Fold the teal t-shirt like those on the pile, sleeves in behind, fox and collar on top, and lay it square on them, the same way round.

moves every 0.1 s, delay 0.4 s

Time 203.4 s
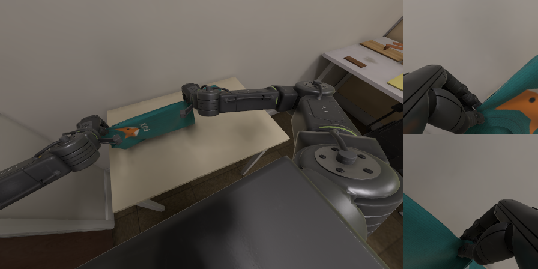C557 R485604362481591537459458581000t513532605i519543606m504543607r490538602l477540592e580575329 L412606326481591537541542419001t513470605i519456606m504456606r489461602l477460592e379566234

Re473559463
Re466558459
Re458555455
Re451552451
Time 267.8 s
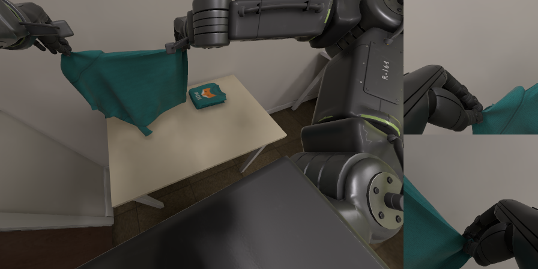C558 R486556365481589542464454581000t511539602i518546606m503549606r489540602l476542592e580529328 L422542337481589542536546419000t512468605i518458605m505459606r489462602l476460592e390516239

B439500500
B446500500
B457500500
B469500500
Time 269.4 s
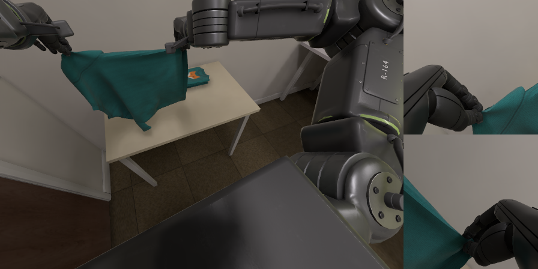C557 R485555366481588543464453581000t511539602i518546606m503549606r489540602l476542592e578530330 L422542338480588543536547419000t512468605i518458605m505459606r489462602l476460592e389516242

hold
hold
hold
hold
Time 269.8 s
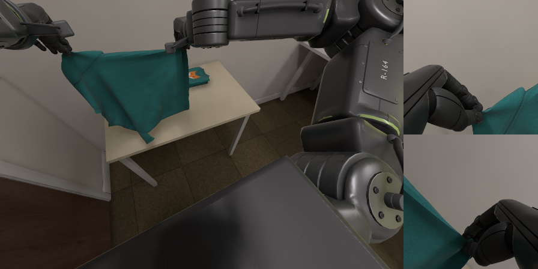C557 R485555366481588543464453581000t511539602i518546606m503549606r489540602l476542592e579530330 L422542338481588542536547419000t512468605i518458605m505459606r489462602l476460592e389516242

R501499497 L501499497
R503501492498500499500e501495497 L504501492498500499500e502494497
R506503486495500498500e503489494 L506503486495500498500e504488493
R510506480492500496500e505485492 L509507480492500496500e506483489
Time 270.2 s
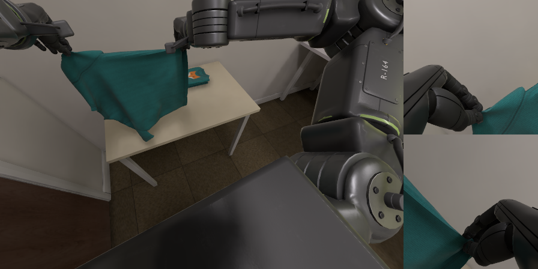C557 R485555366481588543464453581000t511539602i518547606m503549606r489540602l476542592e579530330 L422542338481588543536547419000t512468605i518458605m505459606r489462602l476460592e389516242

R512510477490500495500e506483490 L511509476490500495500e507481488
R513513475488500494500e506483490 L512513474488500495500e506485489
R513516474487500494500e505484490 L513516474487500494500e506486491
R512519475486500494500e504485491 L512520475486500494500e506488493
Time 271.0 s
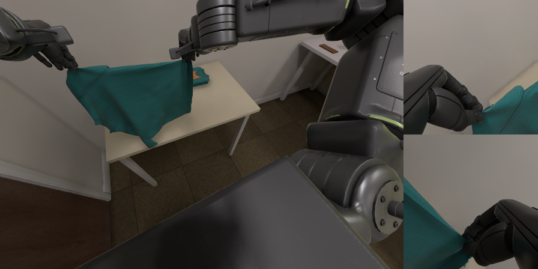C557 R490560356487595530461468586000t511539602i518546606m503549606r489540602l476542592e581524326 L427547328487595529539532414000t512468605i518458605m505459606r489462602l476460592e391510237

R508543483492500496500e499512506 L508544483492500497500e495511508
R506546488493500497500e496515509 L506546488493500497500e495513512
R504548492494500498500e494516511 L504547492494500498500e495515514
R502548496496500498500 L502547496496500498500e495517516
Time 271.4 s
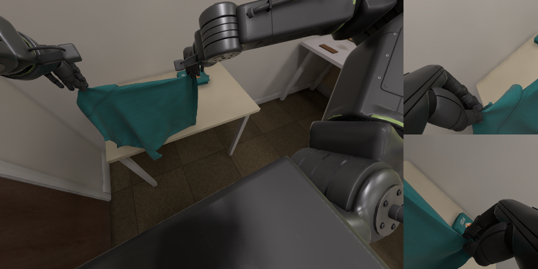C557 R493568350492598518460480589000t511539602i518546606m503549606r489540602l476542592e582521325 L430554322492598518540520411000t512468605i518458605m505459606r489462602l476460592e392508236

R501548497 L501547498e496518517
R500546498498500499500e491525513 L500547498498500499500e496519517
R501546498498500499500e492526512 L500546498498500499500e496520517
R501545499e491525512 L500545498e495524517
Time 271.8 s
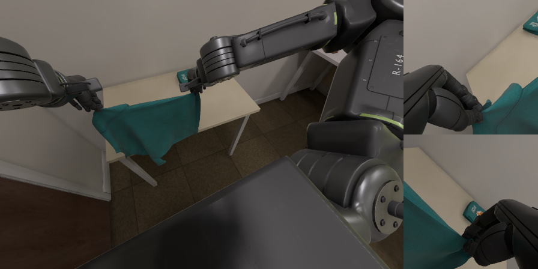C557 R495581346495599511459488591000t511539602i518547606m503549606r489540602l476542592e581525327 L432568318495599511541512409000t512468605i518458605m505459606r489462602l476460592e391512239

R501544499 L500543499498500499500e494526516
R500542499499500500500 L500542499
R500540499498500500500 L500540499
R500537499 L500537499499500499500
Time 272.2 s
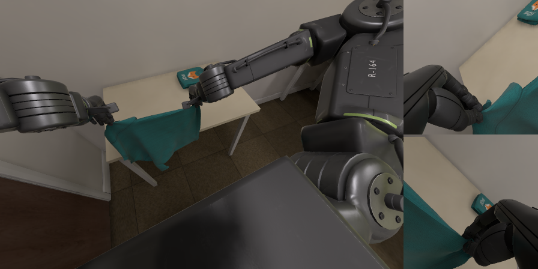C557 R495597346497600507459492591000t511539602i518547606m503549606r489540602l476542592e579531330 L432584317496600508541508409000t512468605i518458605m505459606r489462602l476460592e389517244

R501534499499500499500 L500535498
R501531499 L500531498
R500527499 L500527499499500500500
R498522502499500500500 L498522503
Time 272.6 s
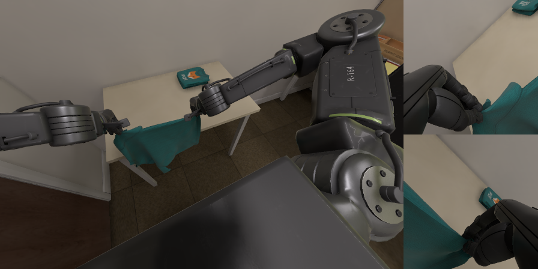C557 R495610346497600506459493591000t511539602i518547606m503549606r489540602l476542592e576538333 L432597317497600506541507409000t512468605i518458605m505459606r489462602l476460592e388525249

R497517507 L496517507e502508508
R495515511e495513504 L494514512e503506508
R493514515e493514503 L492514516499500499500
R491515517e491512504 L490514520
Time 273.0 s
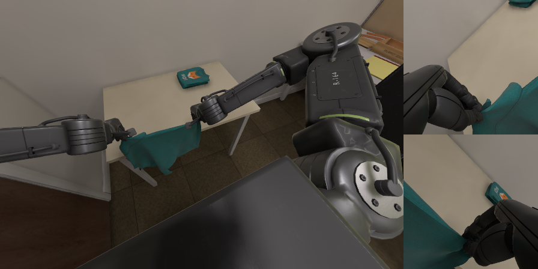C557 R495620346498600505459494591000t511539602i518547606m503549606r489540602l476542592e573544335 L432607317498600505541505409000t512468605i518458605m505459606r489462602l476460592e387531252

R490515519499500500500 L488515523
R490513521 L486515526
R489512522 L485515529500500500500
R488510524 L484514532
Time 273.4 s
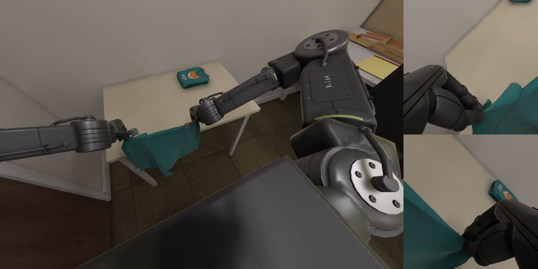C557 R494625349498600504459495591000t511539602i518547606m503549606r489540602l476542592e572547336 L430612321498600504541504409000t512468605i518458605m505459606r489462602l476460592e388534255

R487509526500500500500 L483514535e510510517
R487508528 L481513538
R486507529 L480513541
R486506529e481500504 L479512542
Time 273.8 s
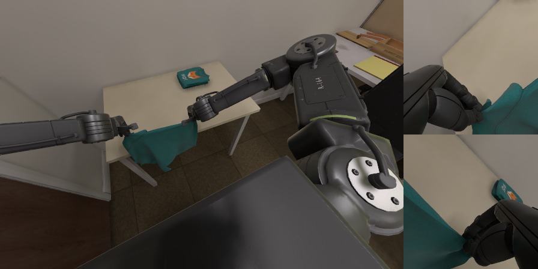C557 R491629355498600503459496591000t511539602i518547606m503549606r489540602l476542592e568550337 L427616328499600503541503409000t512468605i518458605m505459606r489462602l476460592e389537258

R486505529 L480511541e511521517
R486504528 L481510539e511523516
R486503528 L481509536
R487502526 L482509534
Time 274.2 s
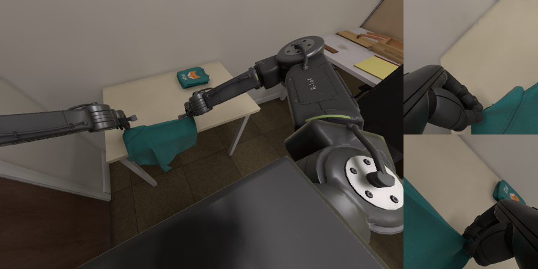C557 R486632364499600503459497591000t511539602i518547606m503549606r489540602l476542592e563551338 L421621341499600503541503409000t512468605i518458605m505459606r489462602l476460592e392540263

R488502525 L484508531
R489501523 L486507528
R490501521 L488506525
R491500518 L489504522
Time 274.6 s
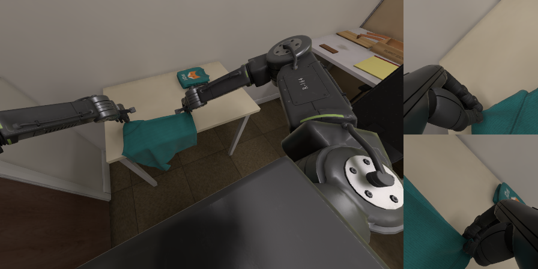C557 R482634372499600503459497591000t511539602i518547606m503549606r489540602l476542592e557552340 L416625351499600502541503409000t512468605i518458605m505459606r489462602l476460592e396546268

R492499515 L491503518
R495499511 L494502512
hold
Ri498480490
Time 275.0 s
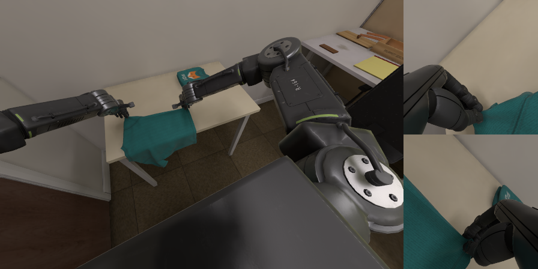C557 R478635380499600503459497591000t511539602i518547606m503549606r489540602l476542592e552553340 L411628362499600503541503409000t512468605i518458605m505459606r489462602l476460592e400551272

hold
R500499499
hold
hold
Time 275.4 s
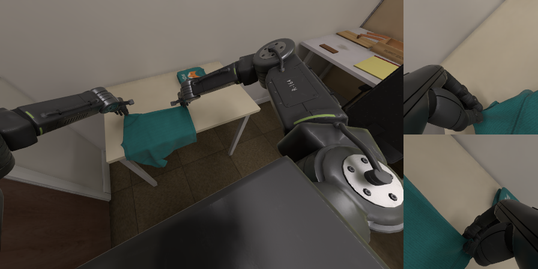C557 R476635383498600503459497591000t511539602i518547606m503549606r489540602l476542592e550554340 L409628365499600503541503409000t512468605i518458605m505459606r489462602l476460592e403554275

hold
hold
hold
hold
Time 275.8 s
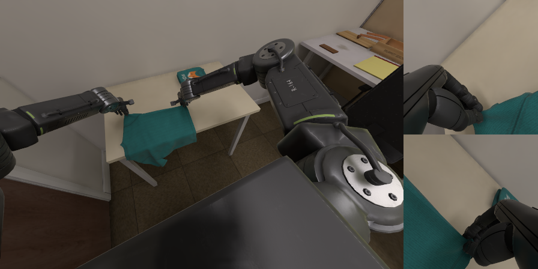C557 R476635384498600503459497591000t511539602i518547606m503549606r489540602l476542592e549554340 L408628366499600503541504409000t512468605i518458605m505459606r489462602l476460592e403554275

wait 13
B501500500
B507500500
B515500500
L499500500 B525500500
B534500500
B541500500
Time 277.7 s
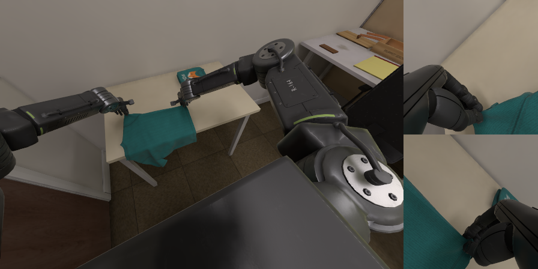C557 R476635384498600503459496591000t511539602i518547606m503549606r489540602l476542592e549554340 L408628366498600503541504409000t512468605i518458605m505459606r489462602l476460592e403554275

B547500500
B551500500
B553500500
B553500500
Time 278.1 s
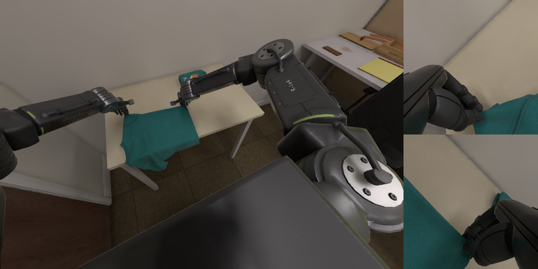C557 R476635384498600503459497591000t511539602i518547606m503549606r489540602l476542592e550554339 L408628366498600503541504409000t512468605i518458605m505459606r489462602l476460592e404554274

B552500500
B549500500
R501499498 B544500500
B538500500
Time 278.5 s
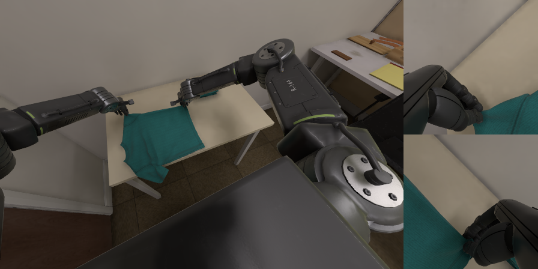C557 R476635384498600503459497591000t511539602i518547606m503549606r489540602l476542592e550554338 L408628366499600503541504409000t512468605i518458605m505459606r489462602l476460592e404554273

B530500500
B521500500
B512500500
hold
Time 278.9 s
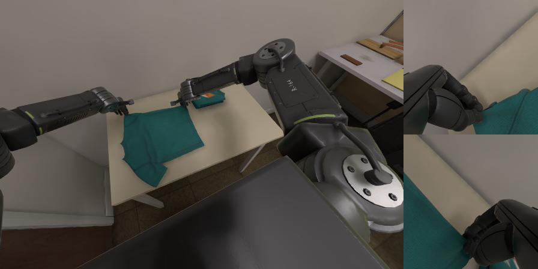C557 R476635383498600503459497591000t511539602i518547606m503549606r489540602l476542592e551554338 L409629365499600503541504409000t512468605i518458605m505459606r489462602l476460592e404554273

hold
hold
hold
hold
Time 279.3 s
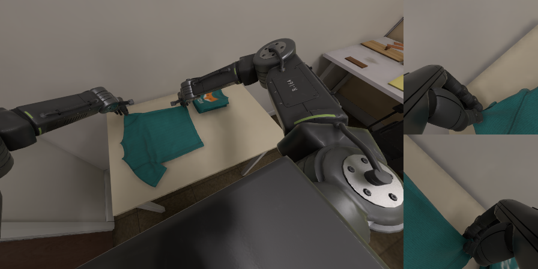C558 R477635383498600503459497591000t511539602i518547606m503549606r489540602l476542592e550553339 L409628365499600503541504409000t512468605i518458605m505459606r489462602l476460592e403553274

hold
hold
hold
hold
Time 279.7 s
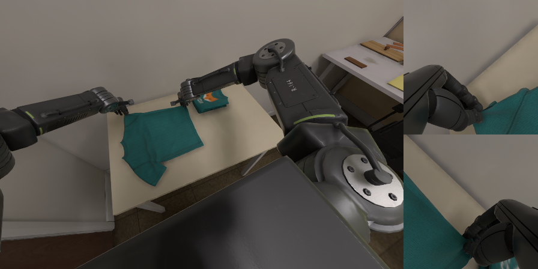C557 R476635384498600503459496591000t511539602i518547606m503549606r489540602l476542592e549554340 L408628366498600503541504409000t512468605i518458605m505459606r489462602l476460592e403554275

hold
hold
hold
hold
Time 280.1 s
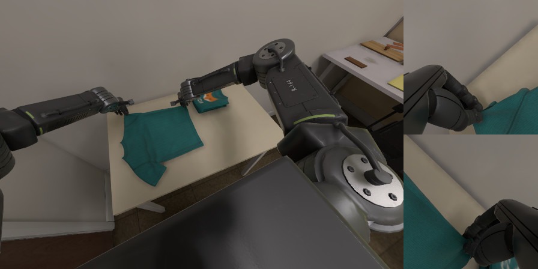C557 R476635384498600503459497591000t511539602i518547606m503549606r489540602l476542592e549554340 L408628366499600503541504409000t512468605i518458605m505459606r489462602l476460592e403554275

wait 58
L501499498
R500500499501500500500 L502498495501500500500
R500501498502500501500 L504496492502500501500
R501502498503500501500 L505495488503500502500
R501502498504500502500 L506494485504500502500
R502502498505500502500 L507495483504500502500
R501503497506499503500 L509496482505500502500
R502504497506499502500 L510496481506500502500
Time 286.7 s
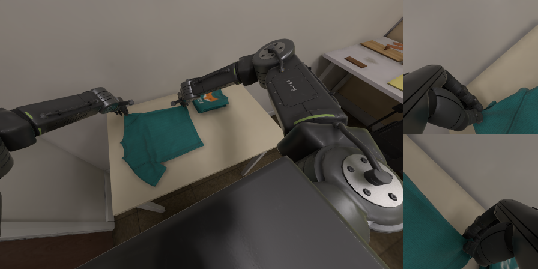C557 R476635384498600503459496591000t511539602i518547606m503549606r489540602l476542592e549554340 L409628365498600504541504409000t512468605i518458605m505459606r489462602l476460592e402553274

R502504497506500503500 L510497480506499502500e490497490
R503504497506500503500 L510498479506499503500
R503504496507500503500 L511499478506499503500
R504504494508500503500 L512502476507500503500
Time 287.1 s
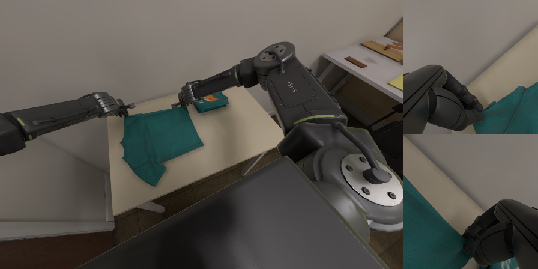C557 R477636384496600508459491591000t511539602i518547606m503549606r489540602l476542592e551556340 L411627361496600508541509409000t512468605i518458605m505459606r489462602l476460592e399552271

R504504493509500504500 L512505476508500504500
R505504491509500504500 L512508475509500504500
R506504491509500504500 L511510475510500504500
R506505490509500504500 L512512476510500504500
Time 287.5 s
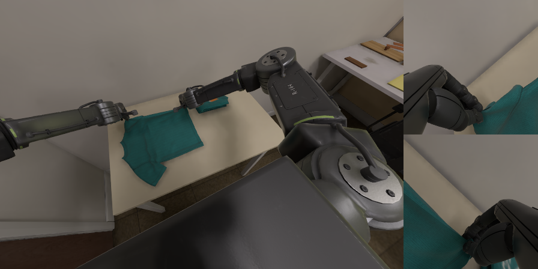C557 R477637383494599514459485590000t511539602i518547606m503549606r489540602l476542592e553558340 L413626356493599514541516410000t512468605i518458605m505459606r489462602l476460592e395551268

R506505491509500504500 L511514478509500504500e496517493
R505505491509500504500 L510515480508500503500i497521489
R504505492507500504500 L509516482507500503500
R504506493506500503500 L508516484506500502500
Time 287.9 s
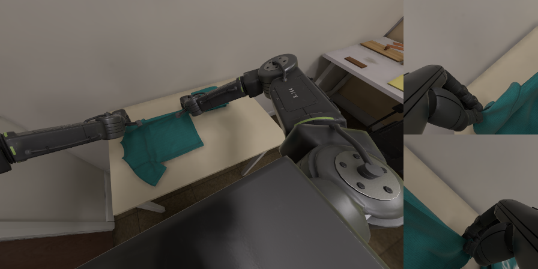C557 R478639382490597522460475588000t511539602i518547606m503549606r489540602l476542592e556562339 L417628349489597522541525412000t512468605i518458605m505459606r489462602l476460592e392555264

R504507493505500503500 L507517485505500502500
R503507494505500502500e501508498 L506518486505500502500
R503507494505500502500e500509498 L506517488505501502500
R502506495e498506499 L505516489
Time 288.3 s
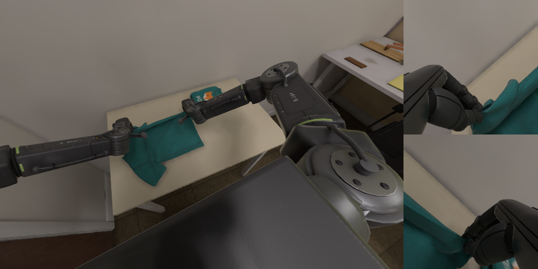C557 R479640380486594531461466585000t511539602i518547606m503549606r489540602l476542592e559567338 L420632343485594531540534415000t512468605i518458605m505459606r489462602l476460592e391560262

R502506496503500501500e499505499 L504515491
R502505497502500501500 L503513492502500501500
R502505497 L503513493
R501504497 L503511494
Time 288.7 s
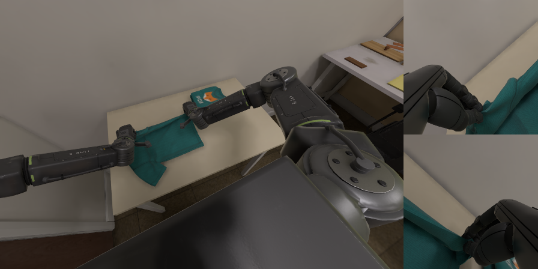C557 R480643378483591537462460583000t511539602i518547606m503549606r489540602l476542592e560569337 L422638339483591537538541417000t512468605i518458606m505459606r489462602l476460592e391566261

R501504497501500501500 L502509496
L501506497
hold
hold
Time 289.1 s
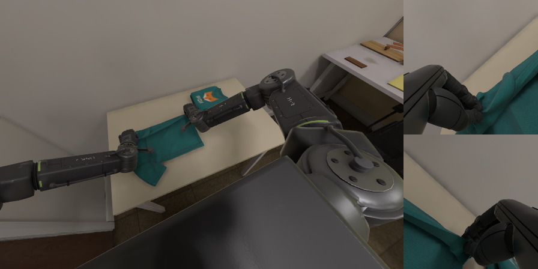C557 R481644377482590539462457582000t511539602i518547606m503549606r489540602l476542592e559571337 L423642337482590539538543418000t512468605i518458606m505459606r489462602l476460592e392569260

hold
hold
hold
R500500500 L500501500
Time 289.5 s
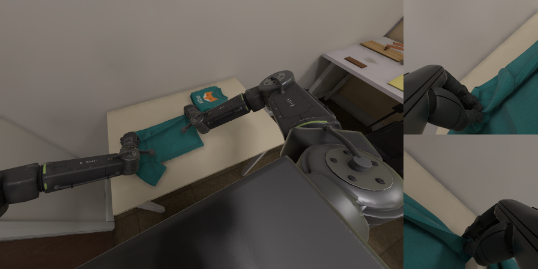C557 R481645377481590540463456582000t511539602i518547606m503549606r489540602l476542592e559572337 L424644336482590540538543418000t512468605i518458606m505459606r489462602l476460592e392571260

R500501501 L499502500
R500503501 L499503501
R500504501 L498503502
R500504501 L498504502
R500504501 L498504502
R500504501 L499504502
R500503501 L499503501
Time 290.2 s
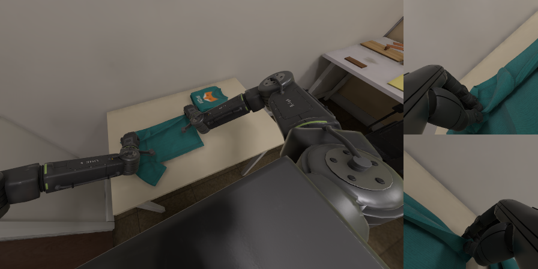C557 R481646377481590540463456582000t511539602i518547606m503549606r489540602l476542592e559572337 L423645336482590540538543418000t512468605i518458606m505459606r489462602l476460592e392572260

R500502501 L499502501
hold
hold
hold
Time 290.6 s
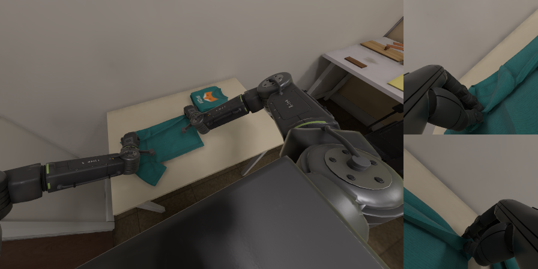C557 R481647377481590540463456582000t511539602i518547606m503549606r489540602l476542592e559573336 L423647337482590540538543418000t512468605i518458606m505459606r489462602l476460592e393573260

R501499499500500499500t506525485 L500499499t505464480i497520490
R501498498t505514493i499489495m500495496r499507501l499506501 L500498498t504476488i498510495m499503497r499493501l498494501
R501498498499500499500t502490502i500507500m500508499r499518502l498515501 L500498498499500500500t501500498i500490501m498486500r498481501l498481502
R501497498t502474503i500514500m500513499r500525500l500525500 L501497497t501519500i500476501m499478501r499475500l500476500
R501497498498500499500t502470503i499520500m500518500r500517499 L501497497499500499500t501524500i501479500m500475500r501479499l502478499
